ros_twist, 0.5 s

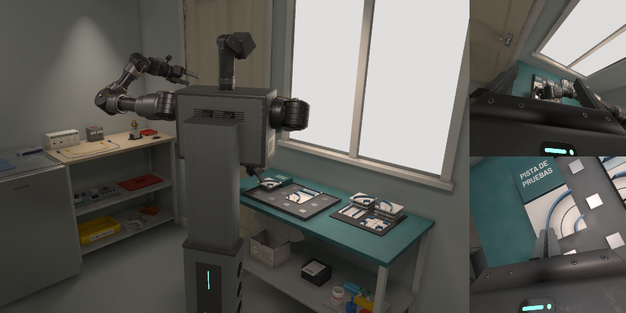R 592 -15 890, 45 -35 -82, -64 -77 -3, 4. L 500 344 1432, 64 -68 -36, -55 -73 41, 110. Base. Camera -1348 -480 1690, 90 29 -32, 31 -95 0

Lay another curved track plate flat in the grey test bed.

right_twist: {linear: {x: 0.001, y: -0.001, z: -0.053}, angular: {x: 0.00, y: 0.00, z: 0.00}}
right_gripper: {position: 0.000}
left_twist: {linear: {x: 0.000, y: 0.000, z: 0.000}, angular: {x: 0.00, y: 0.00, z: 0.00}}
left_gripper: {position: 0.110}
cmd_vel: {linear: {x: 0.000, y: 0.000}, angular: {z: 0.000}}
